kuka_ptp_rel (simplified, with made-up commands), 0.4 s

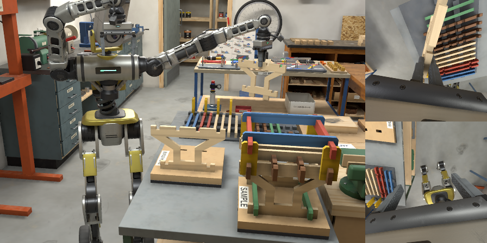R joints 146 1 -101 67 145 -104 67, 339 43 404, 0 0 -100, 0 -100 0, 110. L joints 4 114 -7 27 103 -111 -24, 166 742 303, 0 0 -100, 63 -77 0, 12. Torso joints 392. Base. Camera 1983 -20 661, -93 19 -32, 20 98 1

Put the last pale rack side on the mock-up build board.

R: PTP_REL {A1 0.10, A2 0.30, A3 0.05, A4 0.39, A5 0.01, A6 0.07, A7 0.10}
L: PTP_REL {A1 0.20, A2 0.03, A3 0.00, A4 0.35, A5 -0.03, A6 0.00, A7 0.31}
L: GRIP(0.0)
SET_base({forward 56.2, left -3.8, turn_left -8.30})
